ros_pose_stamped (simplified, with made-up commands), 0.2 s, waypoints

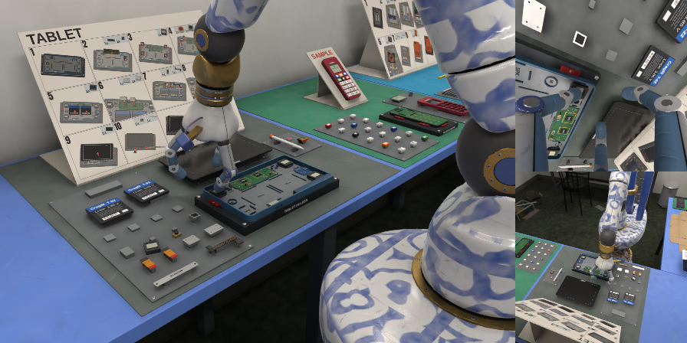R 522 56 44, 22 -1 -97, 97 -8 22, 67, tips 0 -40 143, 36 21 144, -36 21 144. Base. Camera -84 497 419, 65 -61 -45, -68 -73 -1
pose: {position: {x: 0.5222, y: 0.0564, z: 0.0440}, orientation: {x: 0.729, y: 0.675, z: 0.081, w: 0.079}}
gripper: {position: 0.0665}
thumb: {thumb_x: 0.0000, thumb_y: -0.0400, thumb_z: 0.1430}
index: {index_x: 0.0364, index_y: 0.0209, index_z: 0.1441}
middle: {middle_x: -0.0363, middle_y: 0.0209, middle_z: 0.1444}
base: {forward: 0.0000, left: 0.0000, turn_left: 0.000}

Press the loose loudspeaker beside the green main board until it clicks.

pose: {position: {x: 0.5236, y: 0.0561, z: 0.0334}, orientation: {x: 0.729, y: 0.675, z: 0.081, w: 0.078}}
gripper: {position: 0.0675}
thumb: {thumb_x: 0.0000, thumb_y: -0.0430, thumb_z: 0.1445}
index: {index_x: 0.0363, index_y: 0.0208, index_z: 0.1442}
middle: {middle_x: -0.0361, middle_y: 0.0208, middle_z: 0.1444}
base: {forward: -0.0001, left: 0.0001, turn_left: 0.000}
